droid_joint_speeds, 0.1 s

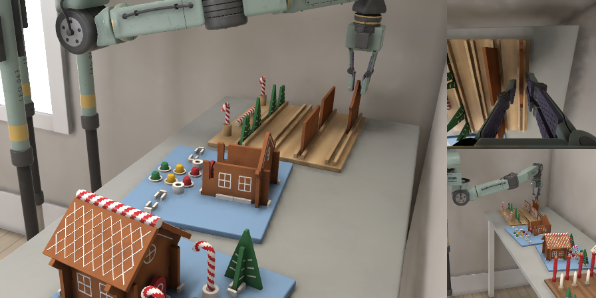R joints 3 103 -92 47 -79 97 -44, 856 243 125, 0 0 -100, 100 -2 0, 20. Torso joints 619. Base. Camera 1005 -1017 474, -34 85 -40, 92 39 3

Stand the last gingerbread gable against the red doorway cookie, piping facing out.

[0.01, -0.04, -0.02, 0.03, -0.02, -0.05, 0.02, 0.84, 0.000, 0.000, 0.000, 0.00]
